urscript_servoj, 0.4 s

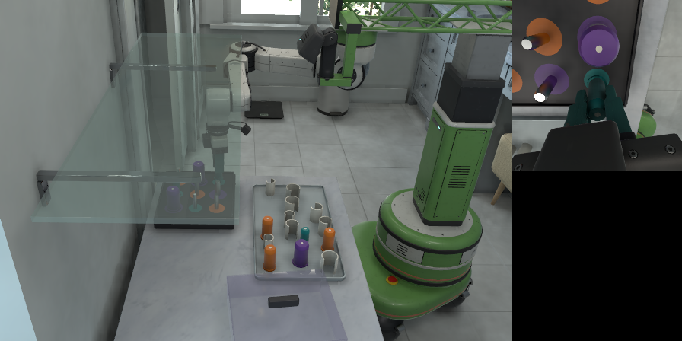R joints 21 90 -94 116 89 -87 83, 761 237 100, 0 0 -100, 21 -98 0, 23. Torso joints 285. Base. Camera 678 1599 929, -2 -85 -53, -100 1 3
servoj([0.3680, 1.5765, -1.6359, 2.0278, 1.5507, -1.5103, 1.4513])
rq_move(193)
set_torso([0.285])
set_base([0.000, 0.000, 0.0000])

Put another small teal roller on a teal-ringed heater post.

servoj([0.3736, 1.5516, -1.6615, 2.0340, 1.5092, -1.4924, 1.4550])
rq_move(152)
